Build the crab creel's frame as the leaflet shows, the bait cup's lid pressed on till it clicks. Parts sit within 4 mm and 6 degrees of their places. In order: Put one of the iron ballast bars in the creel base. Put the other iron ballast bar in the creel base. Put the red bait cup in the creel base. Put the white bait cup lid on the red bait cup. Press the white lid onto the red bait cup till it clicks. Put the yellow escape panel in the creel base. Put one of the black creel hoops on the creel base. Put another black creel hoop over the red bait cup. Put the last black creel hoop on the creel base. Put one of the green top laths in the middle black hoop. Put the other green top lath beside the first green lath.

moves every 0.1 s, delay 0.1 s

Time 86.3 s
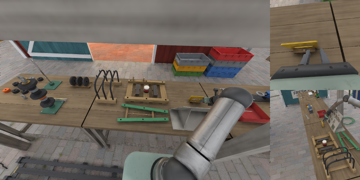C545 R664681392506581558600500491034e603577315

R502508512
R501505511
R501502508
R501501504
hold
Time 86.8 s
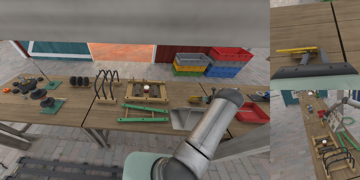C545 R665684397506581558600500491034e603583319

hold
R500500500500500501466
hold
hold
hold
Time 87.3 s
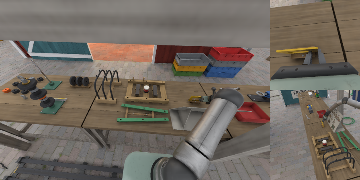C545 R665685397505581558600501491019e603584319

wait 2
R500493501
R500485501
R498475502501500500500
R493470505
R482475512501500500500
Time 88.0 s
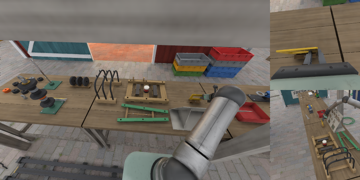C545 R664676398505581559600501491019e602580318

R471483521502500500500
R463488528502500500500
R459489531502500500500
R457490533502499500500
R457491532502499500500
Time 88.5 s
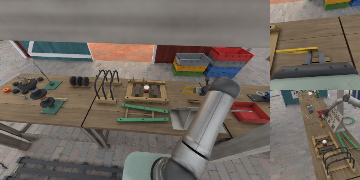C545 R646668412505579562600501491019e592571322

R458490532502500499500
R457490532502500500500
R457490532502500500500
R458489532503500500500
R458489532503500500500
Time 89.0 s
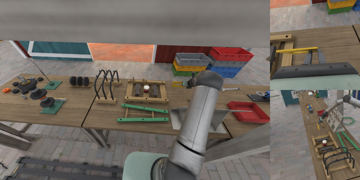C545 R622662430505576565600500491019e578568329

R458490532502500500500
R457490532502500499500
R457490532503500499500
R458490532
R459491532502500500500
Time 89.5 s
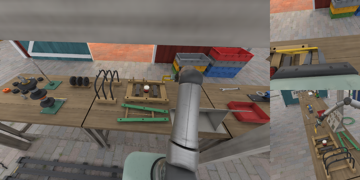C545 R599657448506573568600500491019e563569336

R460491530502500500500
R465491526502500500500
R474493519502500500500
R485496511
R494498505
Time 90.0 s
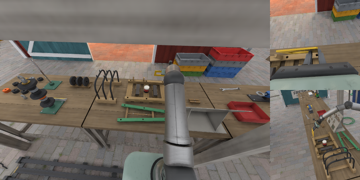C545 R581652462506571570600500491019e548575343

hold
hold
R501500500
hold
R500500500 B500507500
B500519500
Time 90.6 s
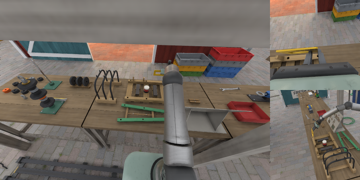C545 R580652463506571570600500491019e546576343

B500533500
B500544500
B500553500
B500558500
B500560500
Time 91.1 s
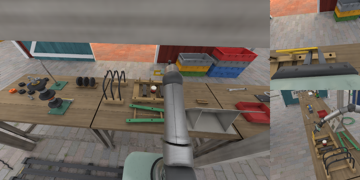C545 R579652463506571571600500491019e549576343

B500558500
B500554500
B500546500
B500535500
B500522500
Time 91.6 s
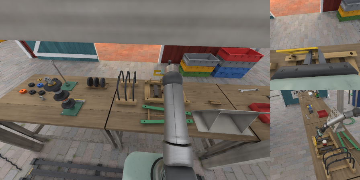C545 R580652463506571570600500491019e549576343

B500509500
hold
hold
R500501500 B500501500
R500503500
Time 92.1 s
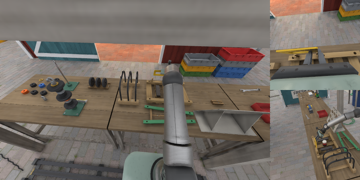C545 R580652463506571570600500491019e546576343

R500511499
R501518499
R500517500
R499511501
R500504500
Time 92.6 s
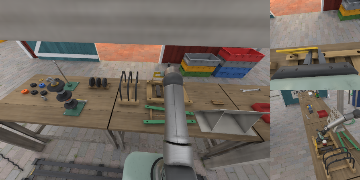C545 R580659463506571570600500491019e548579344

hold
hold
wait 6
R499501500
hold
hold
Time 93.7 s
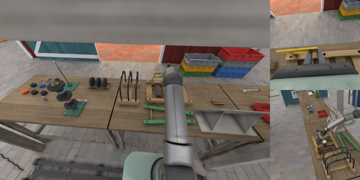C545 R580660463506571570600500491019e548579344

hold
R500503501500501500500
R500506502
R500507502
R501504501
R502502500
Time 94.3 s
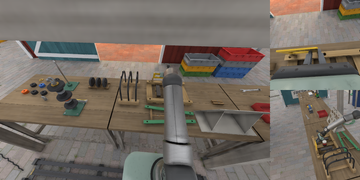C545 R580662463506571570600500491019e548581345

R504502499
R503502497
R500502496499501500500
R499503499496500501500
R499503502493500501500
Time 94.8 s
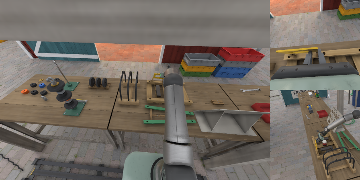C545 R580663462507571570599501490019e549581345

R500503504492500500500
R500504504492500500500
R500503503494500500500
R499502502496500500500
R500501501
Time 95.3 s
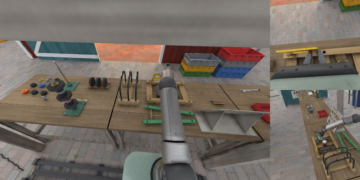C545 R580664464506580559600500490019e545590348

hold
hold
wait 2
R500504500
R500509500
R500512501
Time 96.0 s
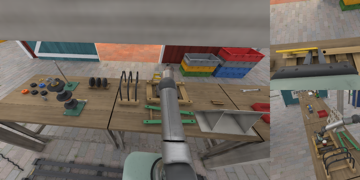C545 R580666464506581559600500490019e545592349

R500510501
R500506500
R500503500500500500527
hold
hold
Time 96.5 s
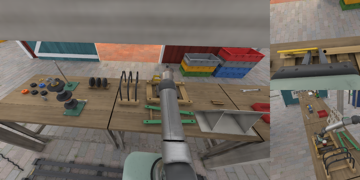C545 R580670464506581559600500490041e545594349

hold
hold
R500504500
R500509500
R500513501
R500514501
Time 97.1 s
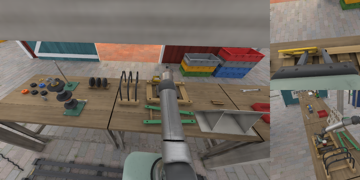C545 R580672464506581559600500490046e546595350

R500513500
R500511500
hold
R499502500
hold
